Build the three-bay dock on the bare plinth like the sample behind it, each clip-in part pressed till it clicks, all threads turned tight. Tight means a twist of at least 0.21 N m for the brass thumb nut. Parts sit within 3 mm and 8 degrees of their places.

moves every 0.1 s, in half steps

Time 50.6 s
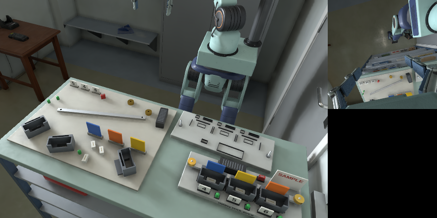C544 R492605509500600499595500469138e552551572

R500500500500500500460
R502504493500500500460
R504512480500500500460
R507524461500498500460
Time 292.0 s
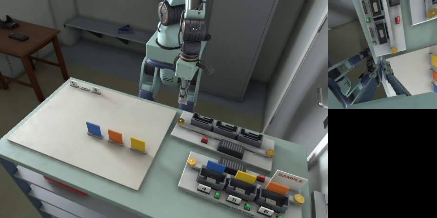C544 R530653423499600500463500407003e527524489

R602500463
R602500463
R605502463
R605502463
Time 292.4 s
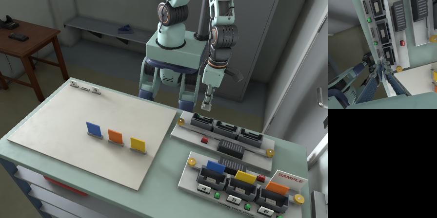C544 R553653415500600500462500408003e537528483

R602500463
R602500463499502499500
R603502462
R605504463
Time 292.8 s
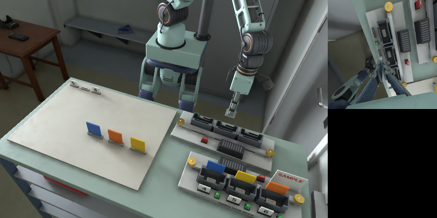C544 R575653407500600500461500408003e548535477

R602506463
R599512463
R592520467
R563536477
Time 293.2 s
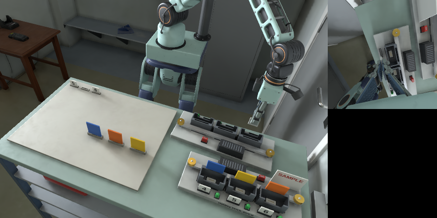C544 R596657400500600500461500408003e559545470

R533546489
R510542496
R501528499
R499514501
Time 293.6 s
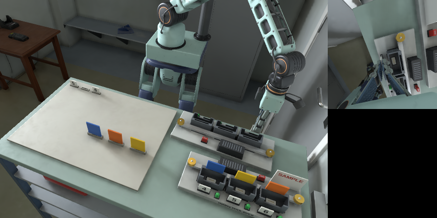C544 R598665399500600500461500408003e563551467

R500504500
hold
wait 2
R499506499
R500514497
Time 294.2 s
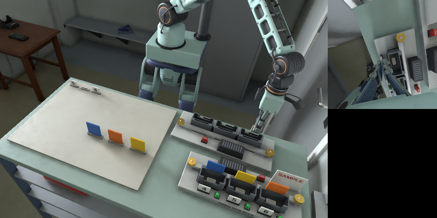C544 R598665399500600499461500408003e563551467

R501516499
R500516500
R499516501500502500500
R500516500
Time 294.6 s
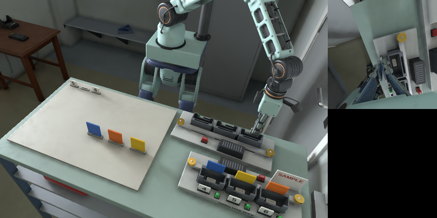C544 R598669399500600500460500408003e564553466

hold
R500504500
hold
hold
R500500500
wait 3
R500500500500500500510
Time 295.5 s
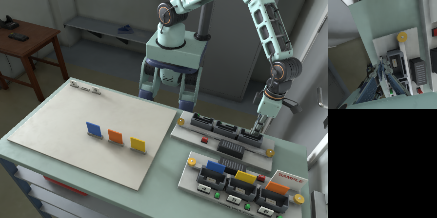C544 R598669399500600499460500408003e564553465

R500500500500500500507
hold
hold
R500494500
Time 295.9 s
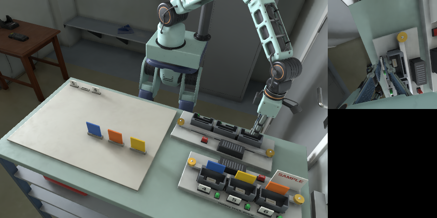C544 R598669399500600499460500408013e564553465

R500482500
R497462500
R487440504
R466434513
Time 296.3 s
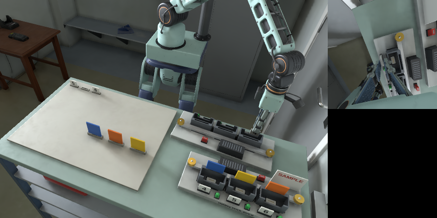C544 R597662399501600499460500408013e562549468

R431452526
R405476533500498500513
R397490535
R397496538
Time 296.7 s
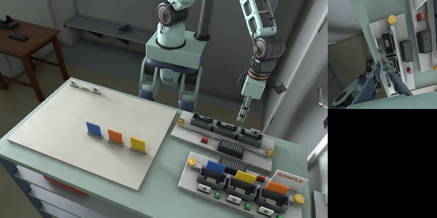C544 R579655405501600499461499408021e551537475

R398498537
R395498537
R395500537
R397500538503498500500
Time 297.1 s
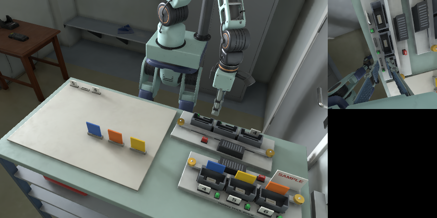C544 R557654413501600498461499408026e540530481

R398500537
R398500537
R397500538
R397500538501498501500
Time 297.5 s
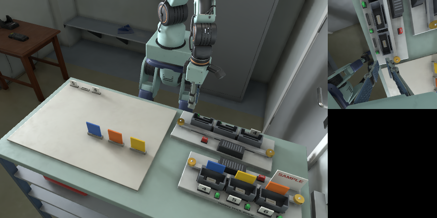C544 R534654421501600499462500408026e529525486

R398498537
R397500535
R399500536
R399500536500498503500
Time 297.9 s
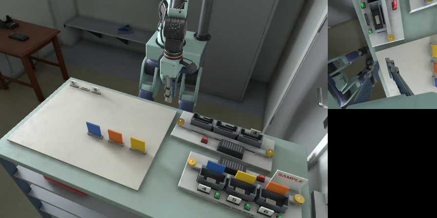C544 R512654429501600499463500407026e521522491

R398500537
R397500538
R397500535501500501500
R397500535501498501500
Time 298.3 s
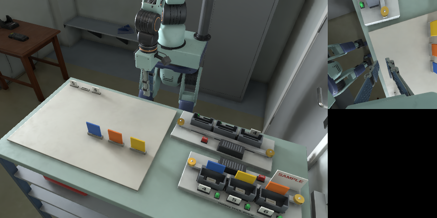C544 R490654437501600499464499407026e515521493

R397500535
R397500535
R398500537
R399500536
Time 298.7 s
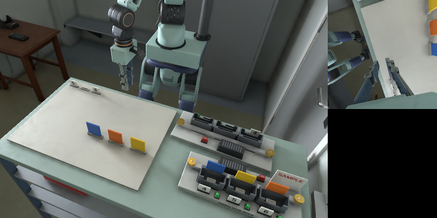C544 R467654445500600499465500407026e509522491

R398500534501498501500
R397502535
R398500537
R397500538499500501500
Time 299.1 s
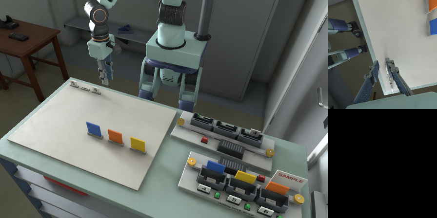C544 R444654453500600500465500406026e500525486

R398500537
R397504535
R397506535500498503500
R398512534
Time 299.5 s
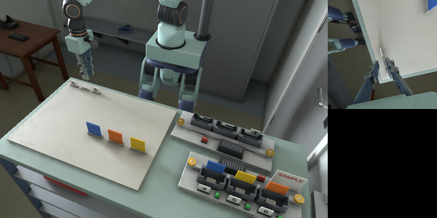C544 R422655461500600499466499406026e488530481

R405522533
R418534529
R443542520
R466544513
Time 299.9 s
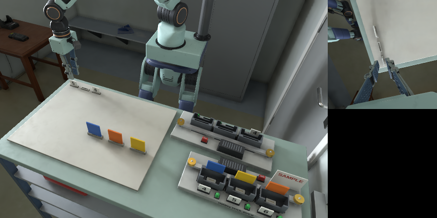C544 R404662467500600499466499406026e474539478

R486538505
R496524501
R501510499
hold
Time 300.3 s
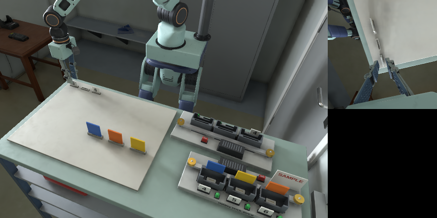C544 R402667468499600499466499406026e470542477

hold
hold
hold
R506506497
R507510496501502499500
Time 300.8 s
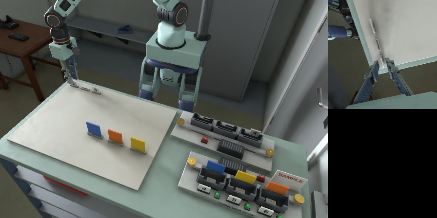C544 R403668467499600499466499406026e470542477

R507518496
R503522500
R501520501
R499512501
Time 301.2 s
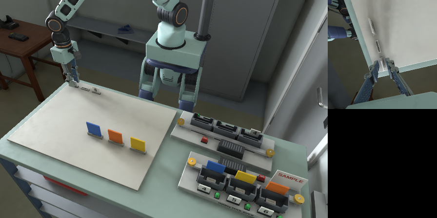C544 R404672467500600500465500406026e469543475

R500506500
hold
hold
R500498500500500500474
hold
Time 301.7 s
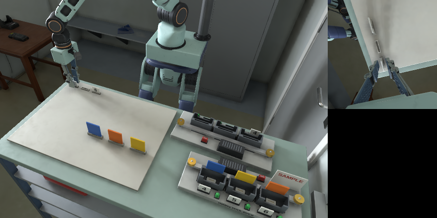C544 R404672467500600500465500406025e469544475

R500500500
hold
hold
hold
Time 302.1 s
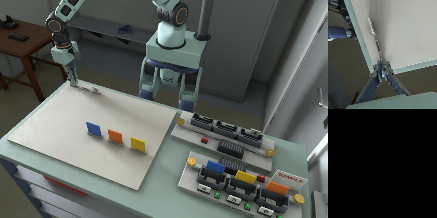C544 R404672467500600500465500406003e469544475

hold
hold
R500484500
R501464499
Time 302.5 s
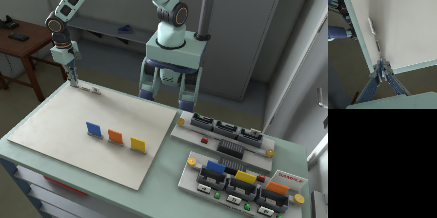C544 R404671467500600500465500406003e469543475

R510440496
R524424491
R556432481
R583450472
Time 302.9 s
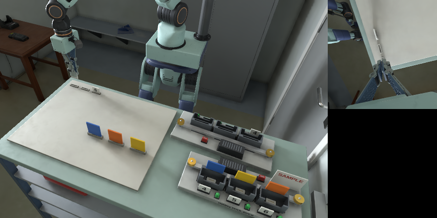C544 R410657465499600499466499406003e479535479

R598472467
R603484465
R605494463
R603496465
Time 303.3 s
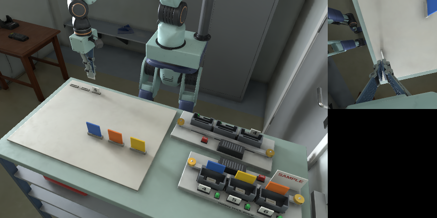C544 R432653457499600500466499406003e495527484

R603498465500502497500
R603500465
R605502463
R603500465
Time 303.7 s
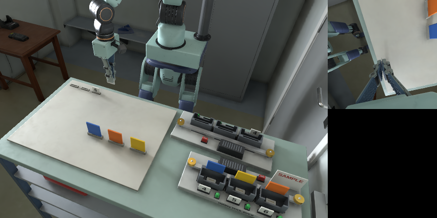C544 R455653449500600500465500406003e505523490

R602500466500502500500
R603500465
R605500463
R603500465
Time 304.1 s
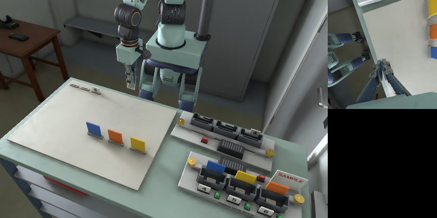C544 R477653442499600500464500407003e512521494

R603500465499502499500
R603500465
R603500465
R600500464500502497500
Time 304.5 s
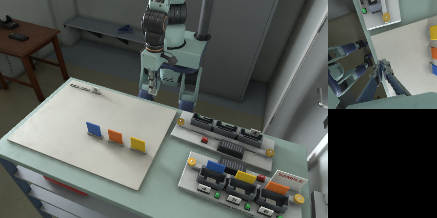C544 R500653434499600500463499407003e517521495

R602500463e533506483
R605500463
R605500463
R603500465499502499500
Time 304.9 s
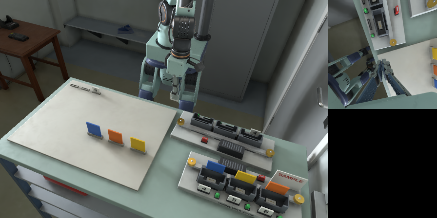C544 R523653426500600500462500407003e525523490

R602500463
R602500463
R603500465
R605502463
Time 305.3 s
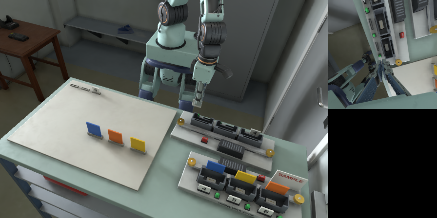C544 R545653419500600500461500408003e533526485

R605504463
R602506463499502499500
R600512464
R590520468
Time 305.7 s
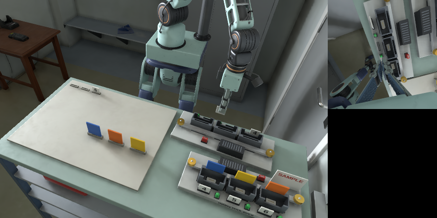C544 R568654411500600500461500408003e544533478

R562534478
R533546489
R512542495
R501530499
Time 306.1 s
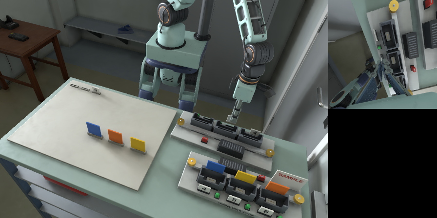C544 R577663408500600500461500408003e551539472

R497514500
hold
R500500500
hold
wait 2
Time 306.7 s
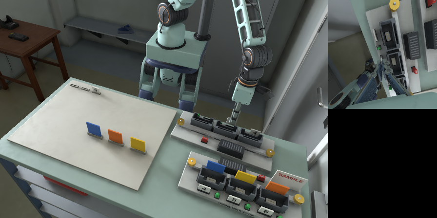C544 R577664408501600500461500408003e551539472

R500508500
R500514500
R499516501
R499516501
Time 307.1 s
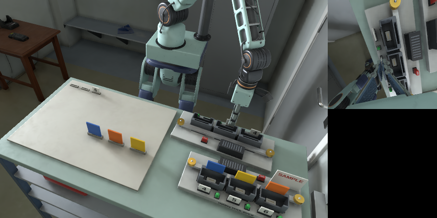C544 R577667408501600500461500408003e552540471

R500516500499502501500
R500518500
R500520500500500500500
hold
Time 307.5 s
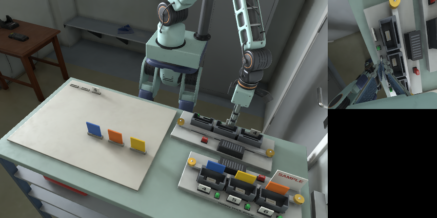C544 R577667408499600499460499408003e553541471

hold
R499512499
R499506496
R499506496499502499500
hold
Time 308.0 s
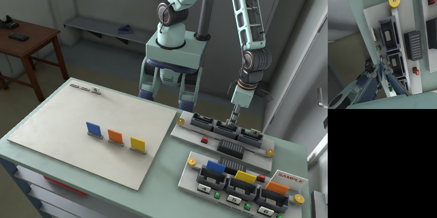C544 R577667408500600500460500409003e553541471

R500506500
R498506504500498500500
R497506508500496500500
R497506511500494500500
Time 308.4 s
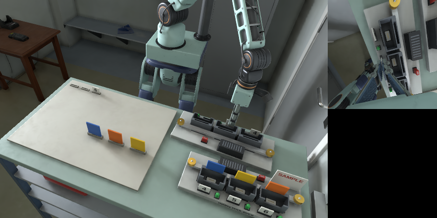C544 R577667408500600499461499408003e552540471

R500506508
R503506503503500500500
R504506499503504500500
R506506495
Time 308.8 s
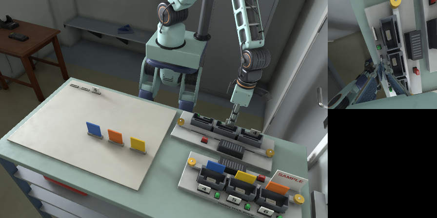C544 R577667409500600499461499408003e552541471

R504506496
R499506499
hold
R499506501
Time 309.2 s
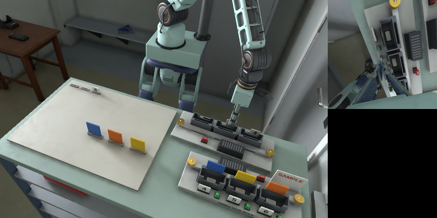C544 R577667408500600499460499408003e552541471

hold
hold
R499502501
R499496501
R500494500
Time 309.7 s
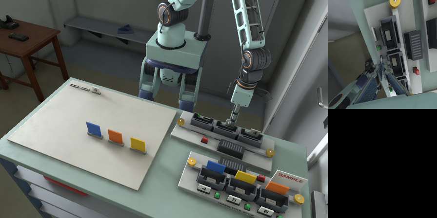C544 R577667408500600499460499408003e552540471

R501492499
hold
R500498500
hold
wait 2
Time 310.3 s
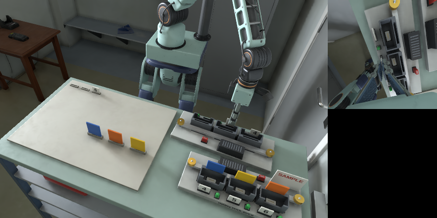C544 R577666408500600499460499408003e552540472

R500504500
R500508500
R500510500
R500512500
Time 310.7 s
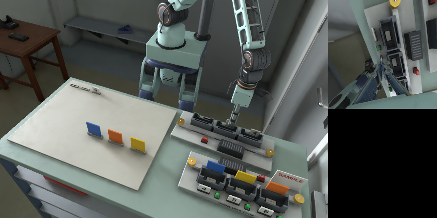C544 R577667408500600499460499408003e552541471

R500514500
R500518500
hold
hold
